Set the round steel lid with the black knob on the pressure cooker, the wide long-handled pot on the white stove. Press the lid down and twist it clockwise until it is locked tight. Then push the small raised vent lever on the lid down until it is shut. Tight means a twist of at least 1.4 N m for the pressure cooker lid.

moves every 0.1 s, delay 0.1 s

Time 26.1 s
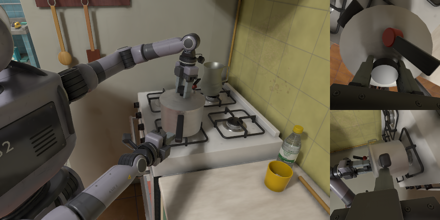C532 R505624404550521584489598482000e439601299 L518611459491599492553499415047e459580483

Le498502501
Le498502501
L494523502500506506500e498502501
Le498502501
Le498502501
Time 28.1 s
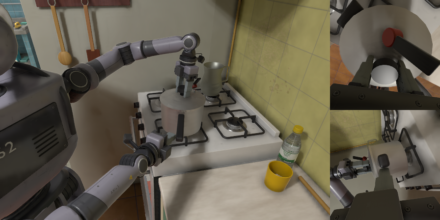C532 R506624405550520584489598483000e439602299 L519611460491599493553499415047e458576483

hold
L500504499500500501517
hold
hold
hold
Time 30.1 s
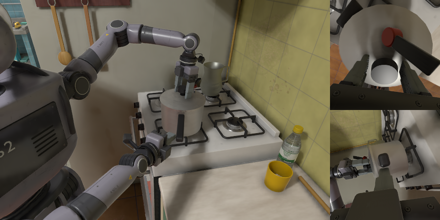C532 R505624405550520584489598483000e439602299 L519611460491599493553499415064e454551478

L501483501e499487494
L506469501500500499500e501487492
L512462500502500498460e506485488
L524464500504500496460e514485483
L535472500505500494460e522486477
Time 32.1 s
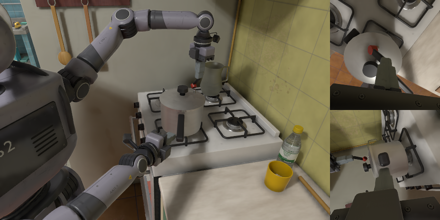C532 R505624405550520584489598483000e439602299 L535592460501600500553500415000e464542466

L502510495
hold
hold
hold
L500509497
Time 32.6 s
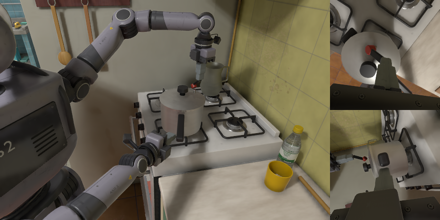C532 R505624405550520584489598483000e439602299 L536593459501600500553500415000e464542466

L501512494
L502514492
L503516492
L503517492
L502518493
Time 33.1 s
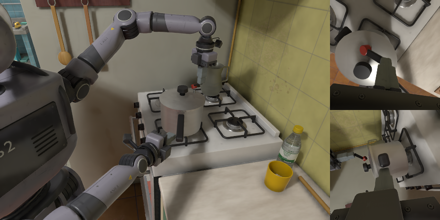C532 R505624405550520584489598483000e439602299 L537596455501600500553500415000e466543465

L502518494
L501518495
L501518496
L500519497
L499521499
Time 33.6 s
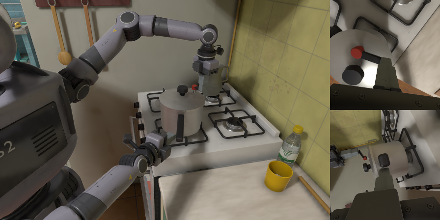C532 R505624405550520584489598483000e439602299 L539603452501600500553499415000e468544465

L498521500e501504501
L497522500
L497523500
L498517501
R502501500 L500508501
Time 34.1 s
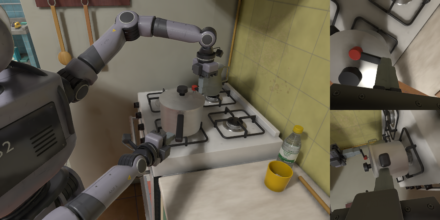C532 R505624405550520584490598483000e439602299 L539604451502600500553499415000e468544464

R498500492 L501495501
R492500483 L501481501500500501540
R486500474 L498463498500500500540
R482499468 L491455495500500500540e492482493
R481500465 L484456493500500500540e485481497
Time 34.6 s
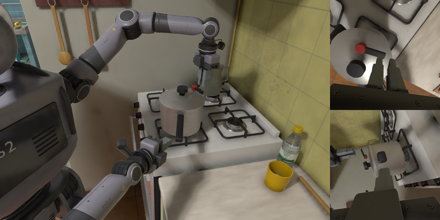C532 R500624394550521584489598483000e435608286 L537590451500600500553500415040e466540462

R482500467 L479461493500500500522e482484501
R485500473 L481470494e484488502
R489500480 L486481496e489492501
R495501490 L493492498
hold
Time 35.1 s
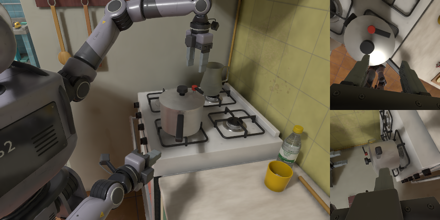C532 R493624381550520584489598483000e429610273 L528576448500600500553500415062e459534463

L500500500
R500500500499500500500
hold
hold
hold
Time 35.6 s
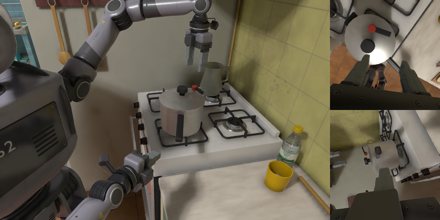C532 R493624381550521584489598482000e429609273 L528576448500600500553500415062e459534463

hold
hold
hold
hold
hold
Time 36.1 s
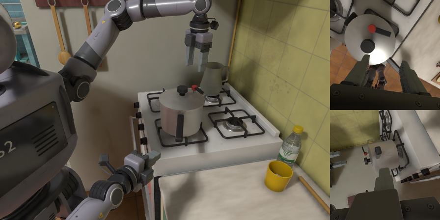C532 R493624381550521584489598482000e429609273 L528576448500600500553500415062e459534463

hold
hold
hold
hold
hold
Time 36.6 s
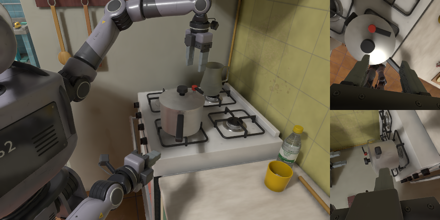C532 R493624381550521584489598482000e429609273 L528576448500600500553500415062e459534463

hold
hold
hold
hold
hold
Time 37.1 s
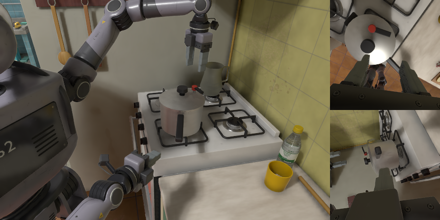C532 R493624381550521584489598482000e429609273 L528576448500600500553500415062e459534463

done
